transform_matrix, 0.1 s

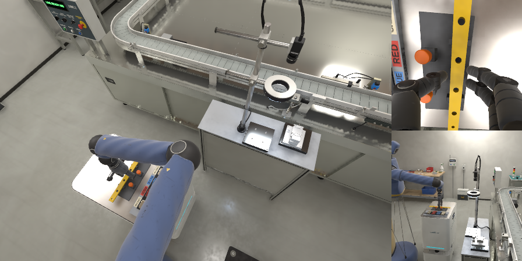R 668 55 -9, 0 0 -100, 30 95 0, 37, tips 0 -31 176, 15 29 178, -15 29 178. Base. Camera 361 -469 1111, 49 12 -86, 13 -99 -7
matrix: -0.953 0.304 -0.002 0.668 0.304 0.953 0.003 0.055 0.003 0.002 -1.000 -0.009; gripper: 0.037; thumb: 0.000 -0.031 0.176; index: 0.015 0.029 0.178; middle: -0.015 0.029 0.178
base: 0.000 0.000 0.000

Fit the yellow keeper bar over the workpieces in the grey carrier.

matrix: -0.953 0.304 -0.003 0.668 0.304 0.953 0.003 0.055 0.003 0.002 -1.000 -0.009; gripper: 0.009; thumb: 0.000 -0.018 0.176; index: 0.015 0.017 0.178; middle: -0.015 0.017 0.178
